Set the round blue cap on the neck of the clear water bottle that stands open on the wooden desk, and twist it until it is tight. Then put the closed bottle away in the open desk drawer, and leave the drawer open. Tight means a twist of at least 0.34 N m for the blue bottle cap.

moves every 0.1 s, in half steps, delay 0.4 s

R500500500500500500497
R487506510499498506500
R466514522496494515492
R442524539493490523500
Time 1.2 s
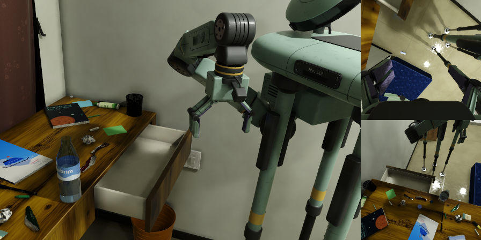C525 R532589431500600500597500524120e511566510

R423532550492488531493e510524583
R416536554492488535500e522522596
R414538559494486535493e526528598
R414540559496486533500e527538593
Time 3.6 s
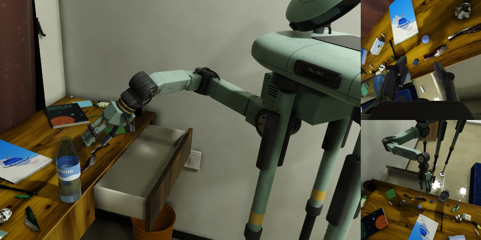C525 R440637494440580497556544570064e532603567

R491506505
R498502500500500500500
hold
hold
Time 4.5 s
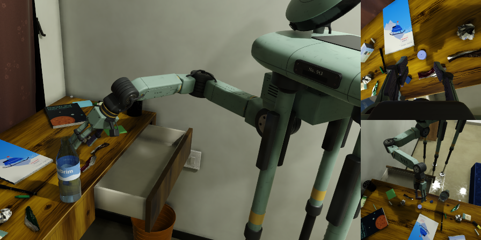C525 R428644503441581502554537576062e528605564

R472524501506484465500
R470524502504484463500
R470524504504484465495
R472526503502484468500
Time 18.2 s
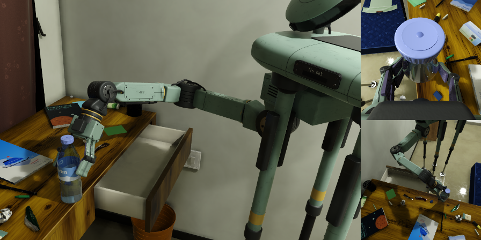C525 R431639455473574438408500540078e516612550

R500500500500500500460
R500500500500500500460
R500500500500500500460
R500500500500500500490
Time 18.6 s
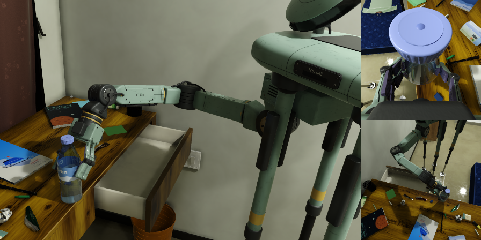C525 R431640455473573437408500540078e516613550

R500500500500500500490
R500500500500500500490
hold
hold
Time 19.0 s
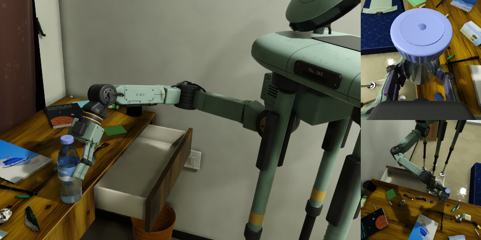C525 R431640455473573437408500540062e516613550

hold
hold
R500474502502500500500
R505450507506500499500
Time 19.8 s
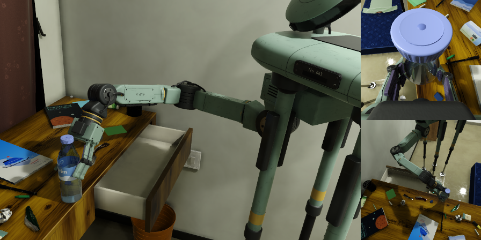C525 R431639455473573438408500540061e516612550

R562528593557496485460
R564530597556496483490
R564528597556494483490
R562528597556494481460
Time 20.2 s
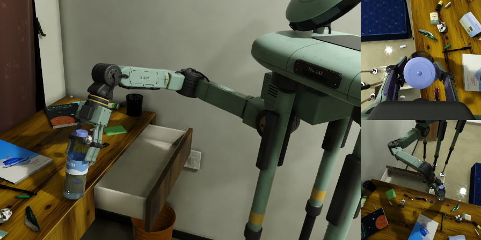C525 R439631466478587455407496538063e518599552

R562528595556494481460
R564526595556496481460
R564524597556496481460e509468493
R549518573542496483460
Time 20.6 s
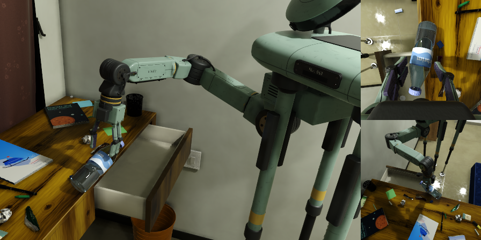C525 R450636484487598487406492533064e523586554

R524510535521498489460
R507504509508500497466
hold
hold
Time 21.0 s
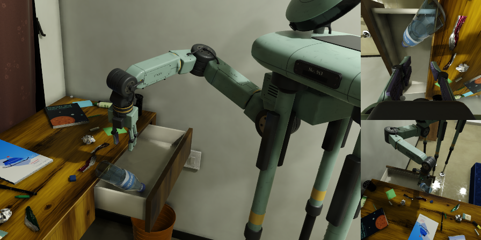C525 R463641503499596526404492526047e526578553

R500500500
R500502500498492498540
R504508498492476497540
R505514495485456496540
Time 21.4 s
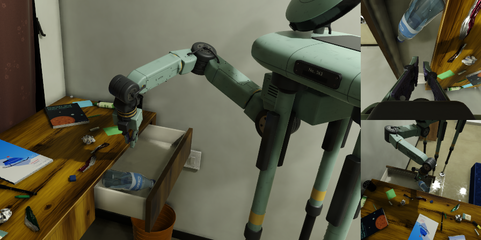C525 R468643510503592540403493524007e526577553

R507518493481440494540
R509522491479430494540
R509524491480426498540
R509522491484426502540
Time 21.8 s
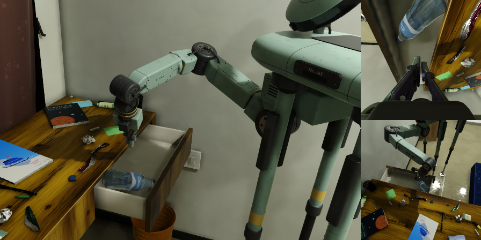C525 R468644510502593538402495517006e527577554

R507520491487426506540
R507522491489424507500
R509522493491424511500
R509522491494426515500
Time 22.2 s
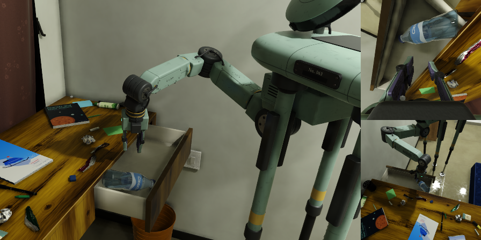C525 R470648508490597522405497469040e534583564

R509520491496426519500e553552538
R509522491498428520500e555558538
R509522493501428524500e556556532
R509522491503428528500e560552529
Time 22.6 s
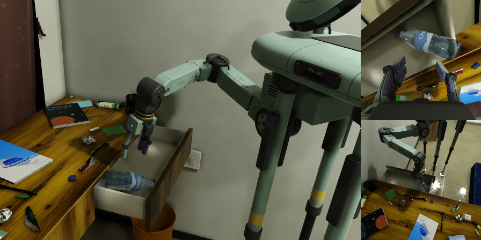C525 R472653506477597505436488424076e544591573

R509522491506430532500e561548525
R509520493506434534500
R509518493508438533500
R507518493508444533500
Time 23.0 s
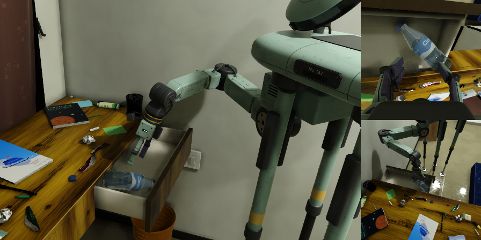C525 R473657505464593487486481403080e555602580

R505514493507458527500
R505510495506472519500
hold
R500500500500496502500
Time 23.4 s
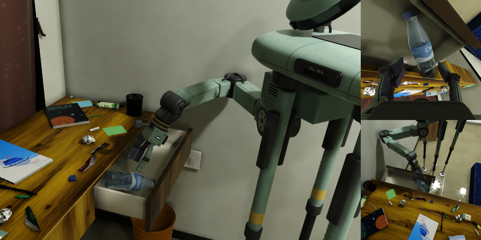C525 R475661503453584471537489408080e567612585

hold
hold
R494514497
R485530492
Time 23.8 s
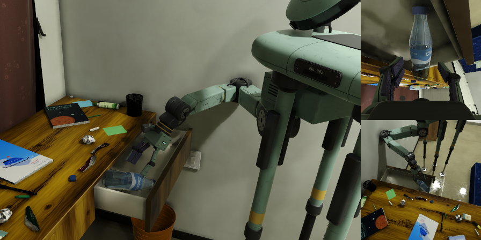C525 R476663502448578464558500418080e574616586

R480538486
R480538484
R482538486
R482536488
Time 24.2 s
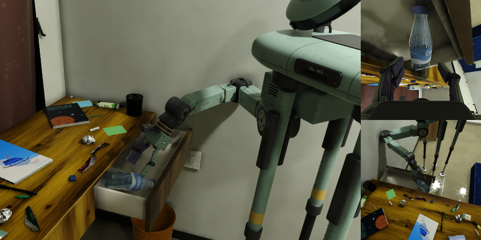C525 R476664502449578464558500419080e573617586

R484532488
R487526492
R493514495
R498504498
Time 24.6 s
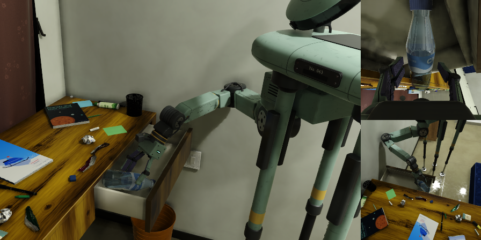C525 R471672499449578463558500419080e568622584

hold
R500500500500500500460
R500500500500500500460
R500500500500500500460
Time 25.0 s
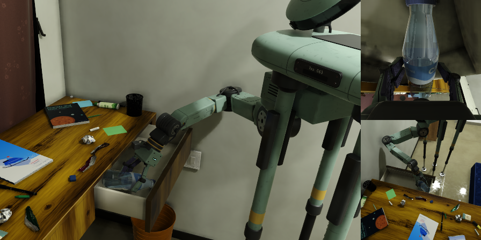C525 R469678497449578463558500419080e564625582

R500500500500500500460
R500500500500500500460
R500500500500500500490
R500500500500500500490
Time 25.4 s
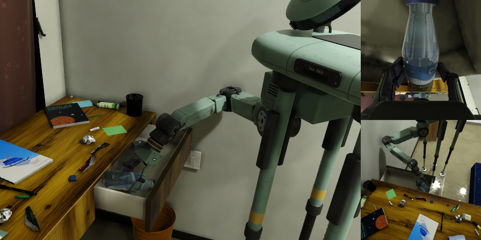C525 R469678497449578463558500419071e564625582

R500500500500500500490
hold
hold
hold
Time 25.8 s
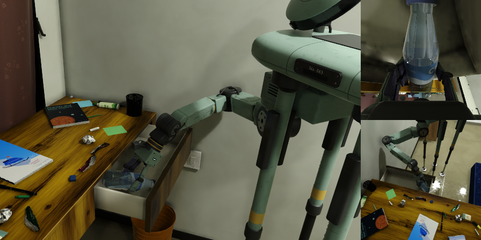C525 R469678497449578464558500418061e564625582

hold
R509488511502498500500
R519480524504496498500
R517484528509488495500
R511496527517480492500
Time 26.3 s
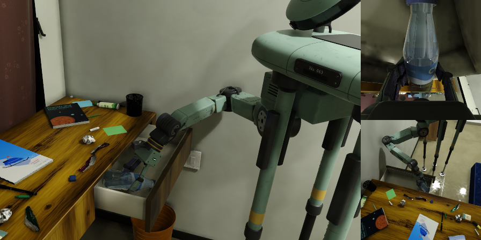C525 R469678497449578464558500418060e564625582

R507504525521474489500
R507506525523472487500
R507508525520470485500
R507508525520470485500
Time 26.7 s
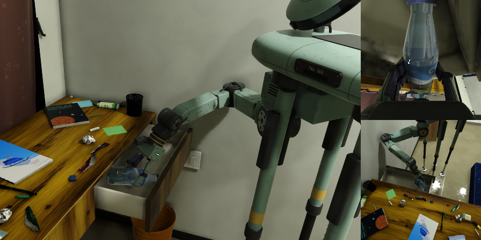C525 R472675501453581465563502422060e567621584

R507508527518470486500
R509508527516470486500
R509514525514470486500
R507520525514472486500
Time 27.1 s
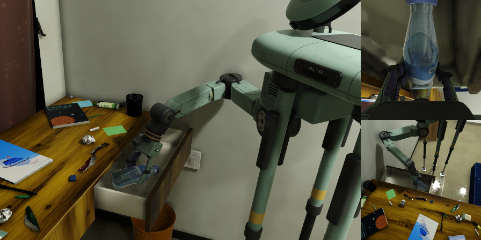C525 R473677506466589469576507435060e562611583

R507524523511478489500
R506526519507484491500
R506526513503490494500
R503524512503492496500
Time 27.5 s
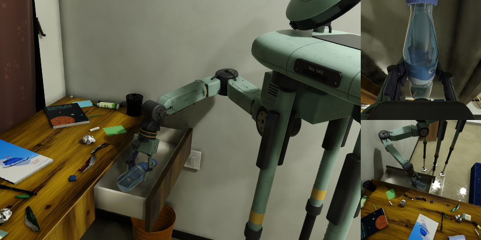C525 R475679511482595474589505455060e557607582

R503512508
R500504504
hold
hold
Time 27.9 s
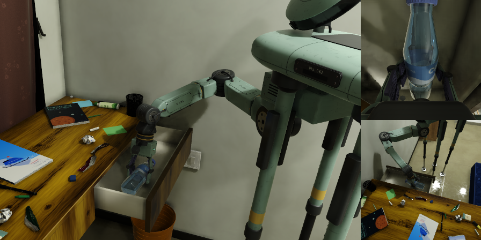C525 R476686516492597478595500468060e554607580

R500498500
hold
hold
hold
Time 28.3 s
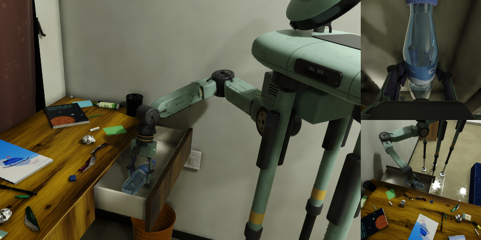C525 R476686516493597478595500469060e553608580

R500500500500500500518
hold
hold
hold
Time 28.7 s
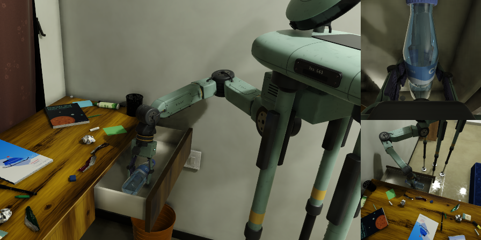C525 R476686516493597478595500469060e553608580

hold
hold
R500492502
R500470504
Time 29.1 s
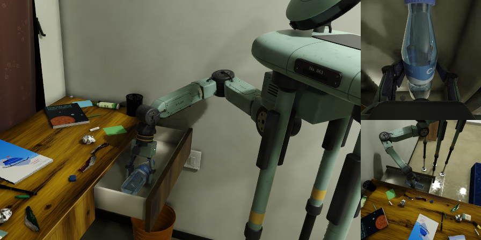C525 R476686516493597478595500469077e553608580

R501442508500500502503
R505412509500500504500
R507398509499500510506
R511394509498502518500
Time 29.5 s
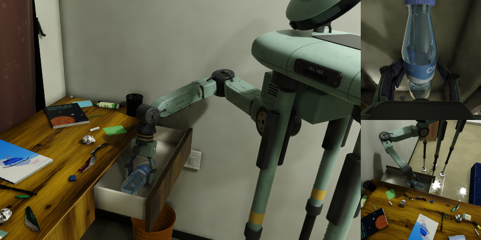C525 R476685517493597478595500469078e553607580

R515402508497504527500
R515416506496504533500
R515428504494504537503
R514432502494504537500
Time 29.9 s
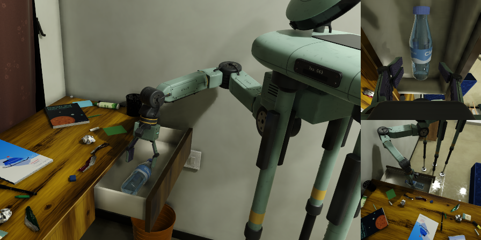C525 R477666518487597478595506469084e559599582

R514438502494502535500
R500500500500500500500
hold
R502496498500500502500
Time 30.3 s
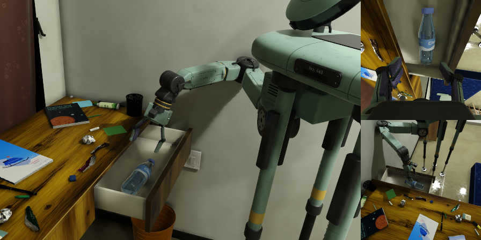C525 R481649519463590476590527466087e575594585

hold
R500498500
R500500498
R499500490
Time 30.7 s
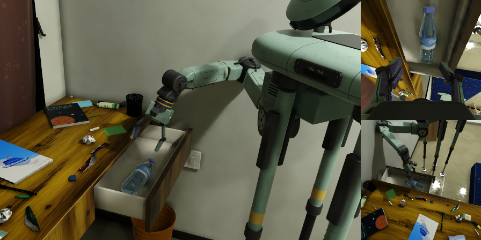C525 R481649520464590476590527466087e577594585

R496502484
R494502485
hold
R500500498
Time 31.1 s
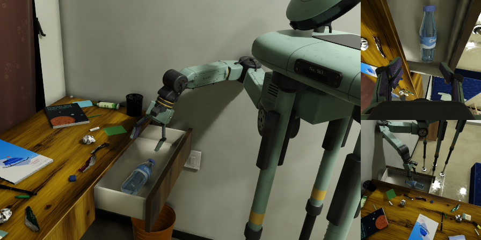C525 R481648519463590477590528466087e577594585

hold
hold
R488494481
R476486465
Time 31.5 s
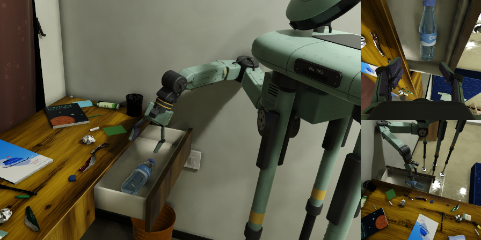C525 R480648516463590477590528466087e575593585

R468482451
R468482451
R473484457
R478486466
R488492483
